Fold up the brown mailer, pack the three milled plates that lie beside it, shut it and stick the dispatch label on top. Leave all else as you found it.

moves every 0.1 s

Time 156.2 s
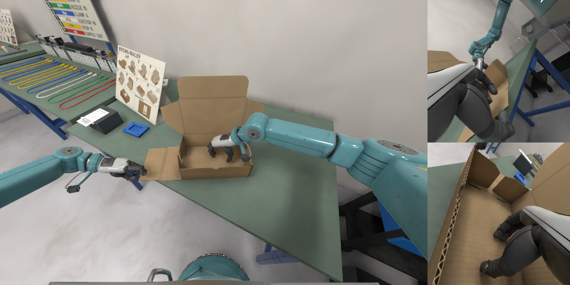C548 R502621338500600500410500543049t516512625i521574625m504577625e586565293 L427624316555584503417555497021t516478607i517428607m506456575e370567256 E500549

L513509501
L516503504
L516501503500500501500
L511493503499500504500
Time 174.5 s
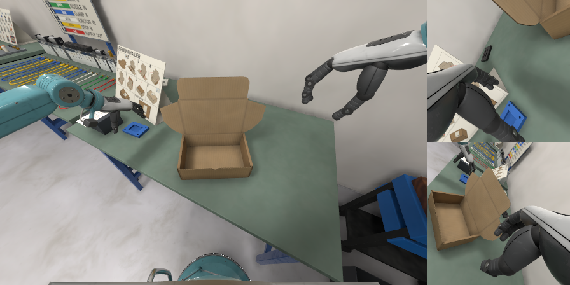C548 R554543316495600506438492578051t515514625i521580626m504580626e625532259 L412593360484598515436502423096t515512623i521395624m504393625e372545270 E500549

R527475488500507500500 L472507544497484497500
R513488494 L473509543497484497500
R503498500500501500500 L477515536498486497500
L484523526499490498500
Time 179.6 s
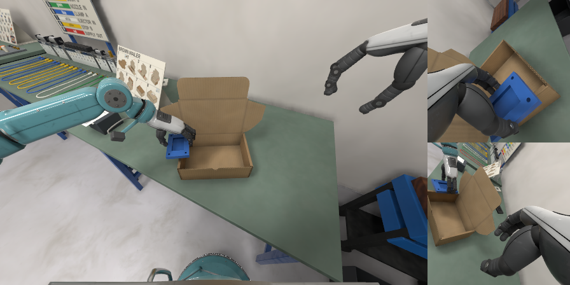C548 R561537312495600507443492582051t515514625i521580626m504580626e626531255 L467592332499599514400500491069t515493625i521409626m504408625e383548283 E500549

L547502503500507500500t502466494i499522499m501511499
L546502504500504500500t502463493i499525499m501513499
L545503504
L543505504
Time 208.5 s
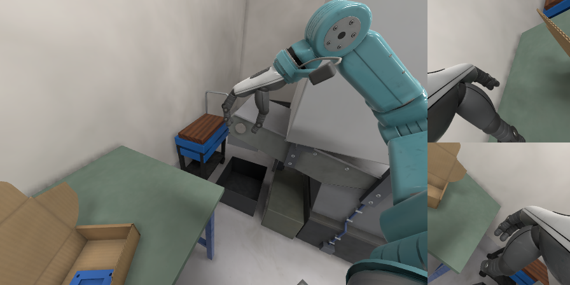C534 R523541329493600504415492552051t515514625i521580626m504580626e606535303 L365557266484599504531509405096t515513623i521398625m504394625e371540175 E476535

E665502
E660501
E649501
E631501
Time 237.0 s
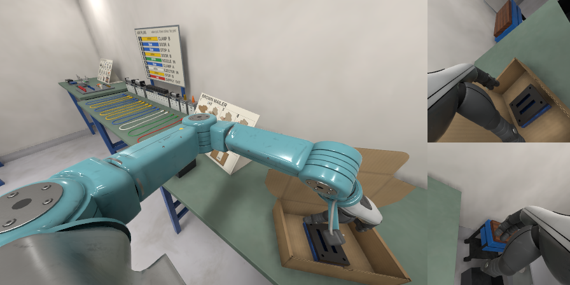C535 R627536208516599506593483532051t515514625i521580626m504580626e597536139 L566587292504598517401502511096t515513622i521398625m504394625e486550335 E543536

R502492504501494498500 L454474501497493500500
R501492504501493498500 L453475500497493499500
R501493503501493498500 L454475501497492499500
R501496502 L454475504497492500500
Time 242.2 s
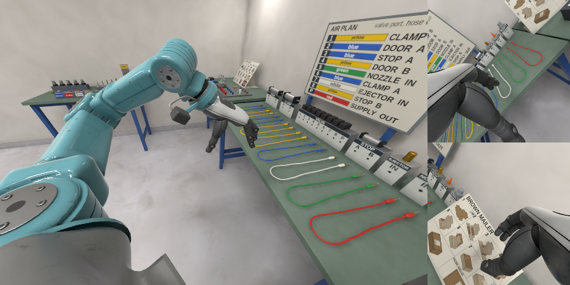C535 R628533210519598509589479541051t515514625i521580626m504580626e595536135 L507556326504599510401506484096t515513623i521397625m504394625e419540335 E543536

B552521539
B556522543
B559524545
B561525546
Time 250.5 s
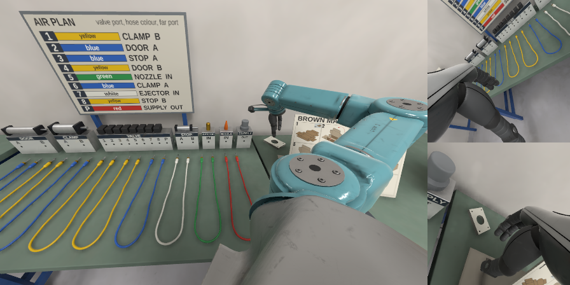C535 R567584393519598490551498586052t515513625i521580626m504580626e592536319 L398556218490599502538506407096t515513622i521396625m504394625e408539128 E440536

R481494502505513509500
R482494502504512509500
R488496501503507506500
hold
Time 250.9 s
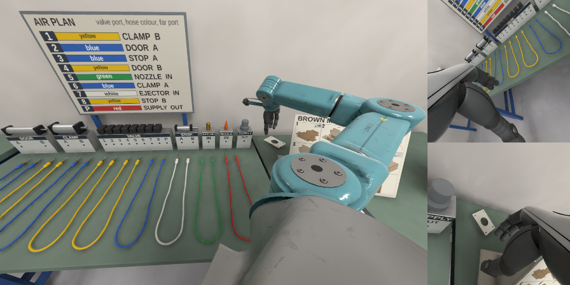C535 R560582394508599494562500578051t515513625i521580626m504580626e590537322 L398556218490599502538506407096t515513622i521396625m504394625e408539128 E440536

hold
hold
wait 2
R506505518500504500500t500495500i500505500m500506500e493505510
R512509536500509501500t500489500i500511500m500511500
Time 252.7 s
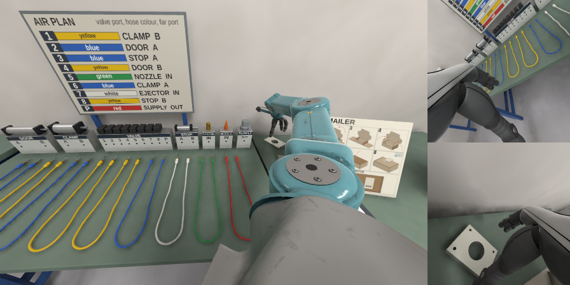C535 R589610428505600492581501558096t515488623i521606624m504606625e564545346 L398556218490599502538506407096t515513622i521396625m504394625e408539128 E440536

R505519501
R502507501
hold
hold
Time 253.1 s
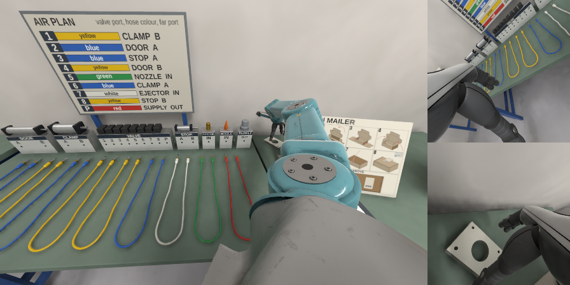C535 R590615429505600493581500558096t515488623i521606624m504606625e561546347 L398556218490599502538506407096t515513622i521396625m504394625e408539129 E440536

hold
R500516499t500505501i500495501m500494500
R500531499t500511501i500489501m500488500
R500527500t500513501i500488500m500487500
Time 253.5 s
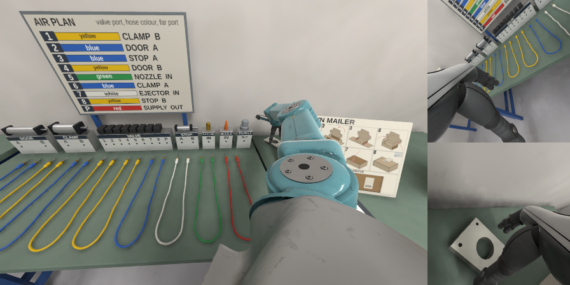C535 R590621428505600493581500558091t515493624i521599626m504600625e558549349 L398556218490599502538506407096t515513622i521396625m504394625e408539129 E440536

R500515501t500513500i500489500m500488500
Rt500509500
Rt500510501i500493501
Rt501524499i499485500m500493499
Rt502538495i499475498m500487499
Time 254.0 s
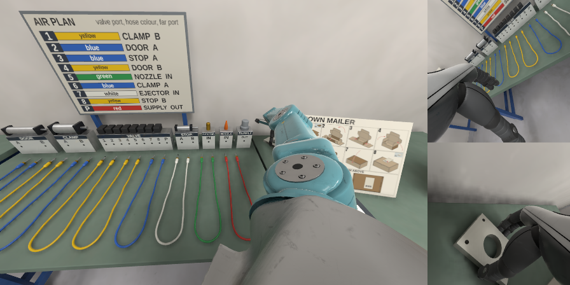C535 R590625429505600493581500558069t515505625i521589626m504590625e555552349 L398556218490599502538506407096t515513622i521396625m504394625e408539129 E440536

Rt503540494i499474498m500487499
R500499500t503541492i499472497m500485498
R500488500
R499475500
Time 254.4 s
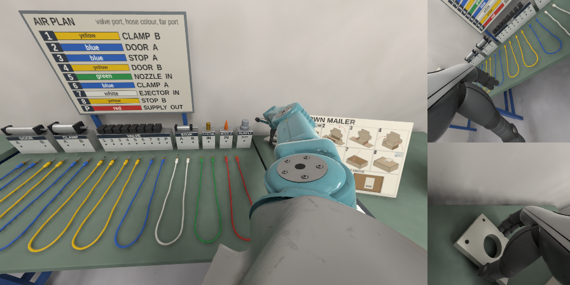C535 R590622428505600493581500558068t515506625i521589625m504590625e557551349 L398556218490599502538506407096t515513622i521396625m504394625e408539128 E440536

R498464498i500472497
R496458497500499500500
R494455496
R492454495500499500500
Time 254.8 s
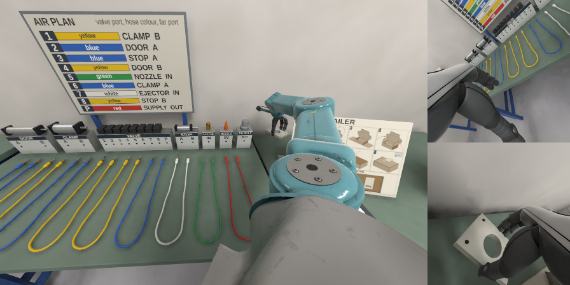C535 R588604427505600493581500559068t515506625i521589626m504590625e567543344 L398556218490599502538506407096t515513622i521396625m504394625e408539128 E440536

R486455491500497500500e521493487
R481457487500495500500t502539493i499473497e522497483
R476458483501494500500
R473459481501493500500
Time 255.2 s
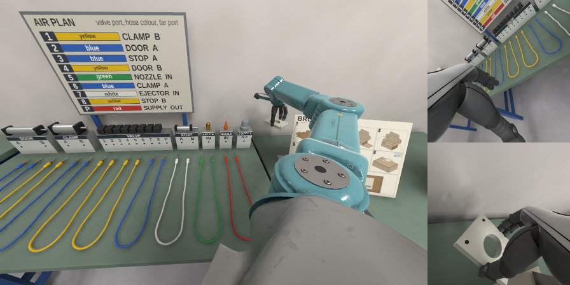C535 R581588423506600495577499563068t515506625i521589626m504590625e576541338 L398556218490599502538506407096t515513622i521396625m504394625e408539128 E440536

R471460481500492500500
R470461481500492500500
R468463480500491499500
R466466478500489500500
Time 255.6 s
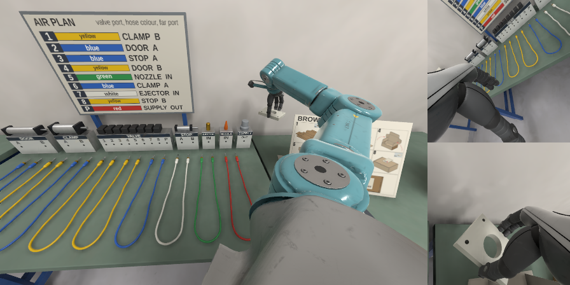C535 R567569414508600498568496573068t515506625i521589626m504590625e580540334 L398556218490599502538506407096t515513622i521396625m504394625e408539128 E440536

R463471477500486500500
R461476476500484500500
R459481475500483500500
R457485474500481501500
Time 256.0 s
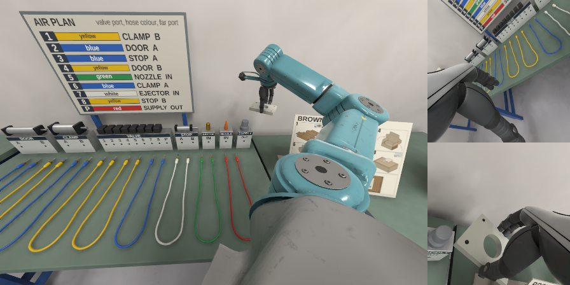C535 R551559404508600502550494586068t515506625i521589626m504590625e582539332 L398556218490599502538506407096t515513622i521396625m504394625e408539128 E440536

R456487475500480501500e498503502
R457488475500481500500e494504506
R457488475500481500500
R457488475500481501500
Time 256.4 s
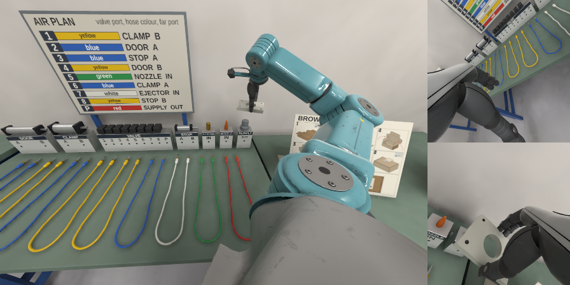C535 R534553393506600506525492597068t515506625i521589626m504590625e581540333 L398556218490599502538506407096t515513622i521396625m504394625e408539128 E440536

R457488475500480501500
R457488475500480500500
R458488475500481500500
R459487475500481500500
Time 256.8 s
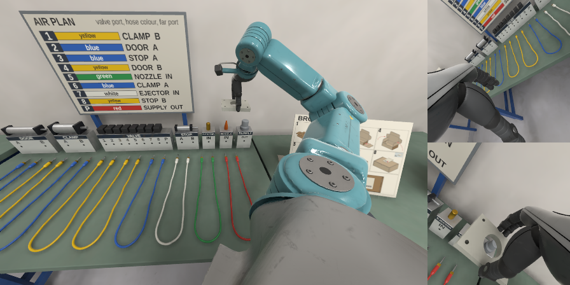C535 R516547383504599509497491600068t515506625i521589626m504590625e576539337 L398556218490599502538506407096t515513622i521396625m504394625e408539128 E440536

R459487475500481501500
R459487475501481501500
R459487476501481501500
R459487476501481500500
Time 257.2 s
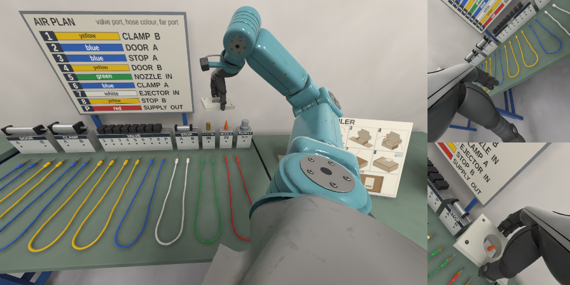C535 R498542372501599511470489595068t515506625i521589626m504590625e567538344 L398556218490599502538506407096t515513622i521396625m504394625e408539129 E440536

R460487476501482500500
R460487475501482501500
R460486475501481501500e469494511
R460486476501481501500e468492509
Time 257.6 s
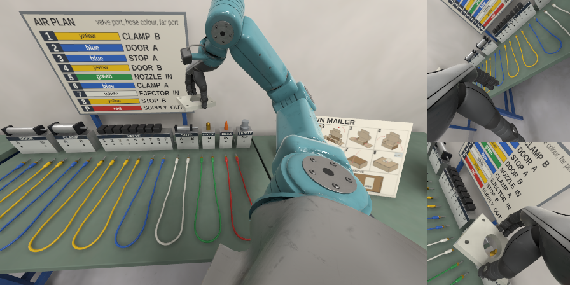C535 R481536362497599513445487583068t515506625i521589626m504590625e553537350 L398556218490599502538506408096t515513622i521396625m504394625e408540129 E440536

R460487476501482500500e466491509
R462488477501483500500
R476492486501489501500
R492497495
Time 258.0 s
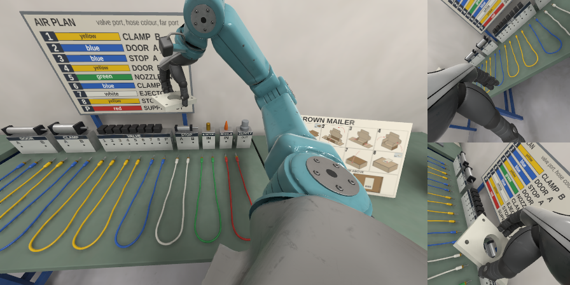C535 R468532355494599514430486570068t515506625i521589626m504590625e541534354 L398556218490599502538506407096t515513622i521396625m504394625e408539129 E440536

hold
hold
hold
B498499499
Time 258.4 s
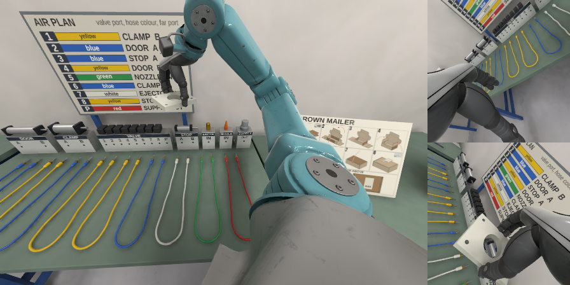C535 R468533355494599514430486570068t515506625i521589626m504590625e541534354 L398556218490599502538506407096t515513622i521396625m504394625e408539128 E440536

B494497497
B488494495
B481491492
B474488489
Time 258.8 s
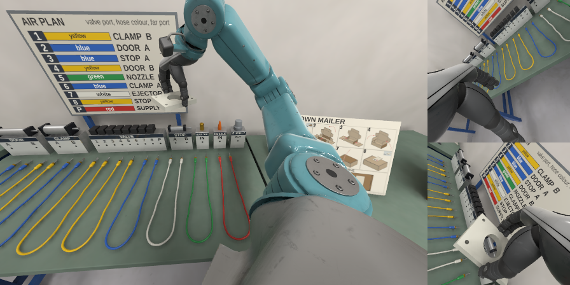C535 R468533355494599514430486570068t515506625i521589626m504590625e539534354 L398556218490599502538506407096t515513622i521396625m504394625e407539128 E440536

B469485487
B464483485
B458480482
B453478480
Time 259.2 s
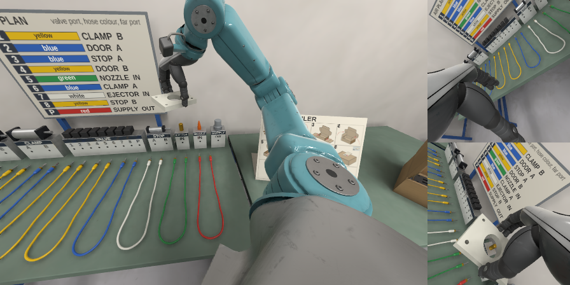C535 R468533355494599514430486570068t515506625i521589626m504590625e537534354 L398556218490599502538506407096t515513622i521396625m504394625e406539128 E440536

B449477478
B446475477
B443473476
B441472475
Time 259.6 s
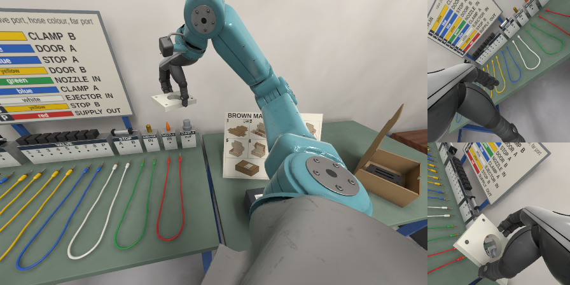C535 R468533355494599514430486570068t515506625i521589626m504590625e541534354 L398556218490599502538506407096t515513622i521396625m504394625e408539128 E440536

B439472473
B437472473
B437471473
B437471473
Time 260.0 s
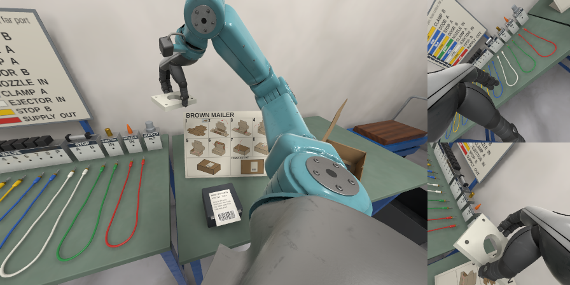C535 R468533355494599514430486570068t515506625i521589626m504590625e541534354 L398556218490599502538506407096t515513622i521396625m504394625e408540129 E440536

B438471473
B439472474
B442473475
B445475477
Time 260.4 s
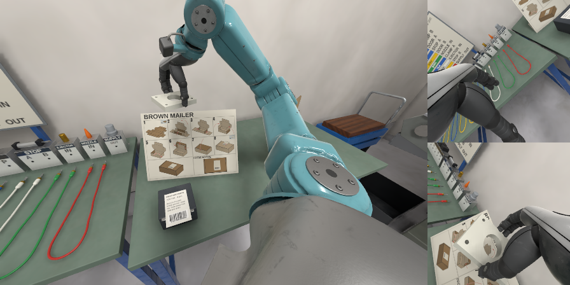C535 R468533355493599514430486570068t515506625i521589626m504590625e536534354 L398556218490599502538506407096t515513622i521396625m504394625e405540128 E440536

B448476478
B452477479
B457479481
B462482484
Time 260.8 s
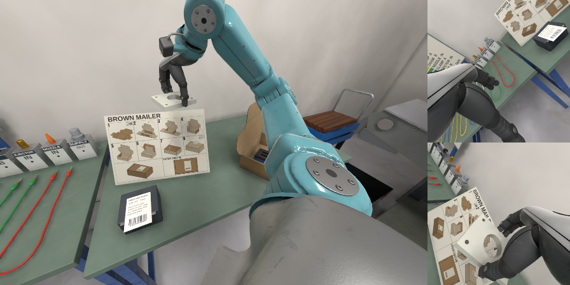C535 R468533355493599514430486570068t515506625i521589626m504590625e537534354 L398556218490599502538506407096t515513622i521396625m504394625e406539128 E440536

B467485486
B472487488
B478490491
B485493493
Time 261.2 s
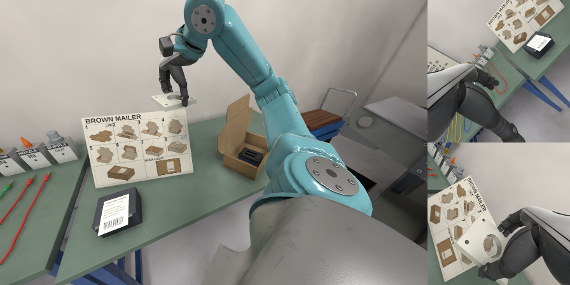C535 R468533355493599514430486570068t515506625i521589626m504590625e539534354 L398556218490599502538506408096t515513622i521396625m504394625e407539128 E440536

B492496496
B497497499
B498495500
B497490499
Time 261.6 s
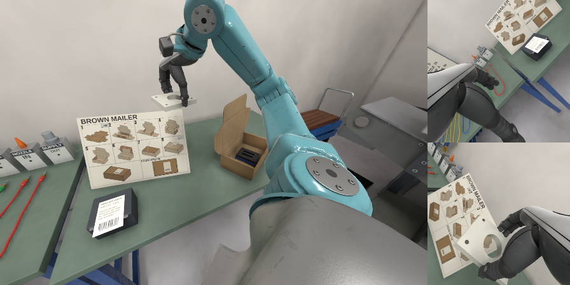C535 R468533355494599514430486570068t515506625i521589626m504590625e541534353 L398556218490599502538506407096t515513622i521396625m504394625e408539128 E440536

B494484499
B492477499
B490471498
B488465498
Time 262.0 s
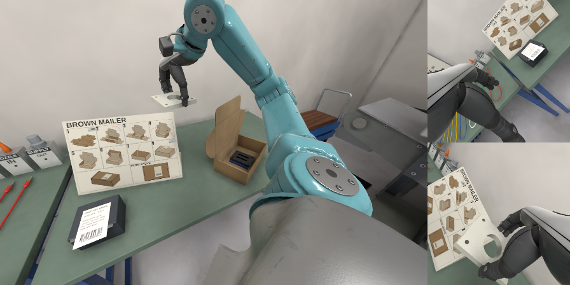C535 R468533355494599514430486570068t515506625i521589626m504590625e539534352 L398556218490599502538506407096t515513622i521396625m504394625e407539127 E440536

B486460498
B484455498
B483451497
B482447497
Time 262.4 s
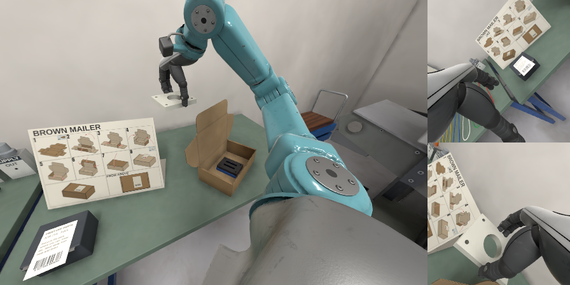C535 R468533355494599514430486570068t515506625i521589626m504590625e538534352 L398556218490599502538506407096t515513622i521396625m504394625e406540126 E440536

B480443497
B479440496
B478438496
B478436496
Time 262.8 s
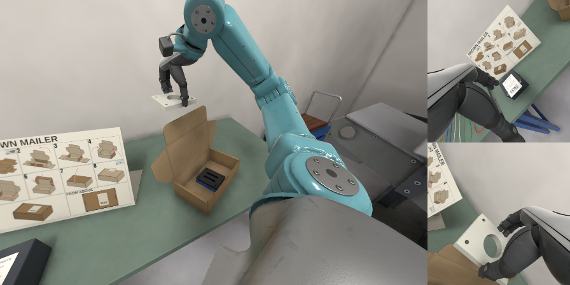C535 R468533355494599514430486570068t515506625i521589626m504590625e537534351 L398556218490599502538506407096t515513622i521396625m504394625e405539126 E440536

B478435497
B477434496
B477434496
B477434496
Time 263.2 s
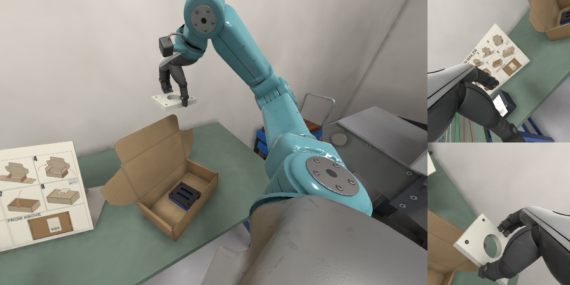C535 R468533355494599514430486570068t515506625i521589626m504590625e537534351 L398556218490599502538506407096t515513622i521396625m504394625e405540126 E440536

B477435497
B478437497
B479440496
B480442496
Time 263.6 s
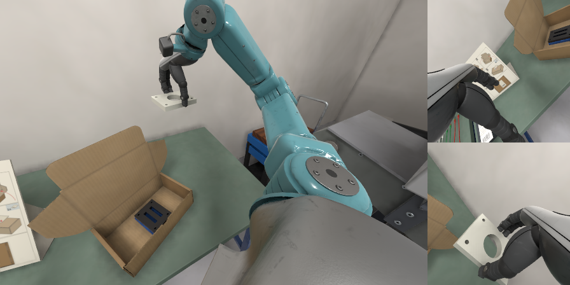C535 R468533355494599514430486570068t515506625i521589626m504590625e540534353 L398556218490599502538506407096t515513622i521396625m504394625e408539128 E440536

B481445497
B483449497
B484454497
B486459498
